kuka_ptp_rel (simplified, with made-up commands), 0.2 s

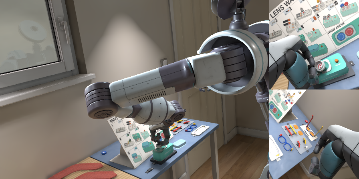R joints 8 44 26 120 66 -87 -19, 505 -472 226, 1 0 -100, 88 48 1, 2, tips 24 42 133, 27 75 135, 9 54 93. L joints 96 46 -123 136 17 -83 115, 476 123 93, 4 0 -100, -99 -11 -4, 0, tips 23 -43 134, 27 -68 135, 9 -56 79. Torso joints 533. Base. Camera -361 1078 740, 69 -68 -24, -72 -68 -14

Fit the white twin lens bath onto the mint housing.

R: PTP_REL {A1 0.05, A2 0.05, A3 0.16, A4 0.23, A5 0.08, A6 -0.08, A7 0.13}
R: GRIP(2.6)
L: PTP_REL {A1 0.09, A2 0.68, A3 -0.63, A4 0.12, A5 -1.03, A6 0.47, A7 0.69}
L: GRIP(0.4)
SET_torso({t1 -0.8})
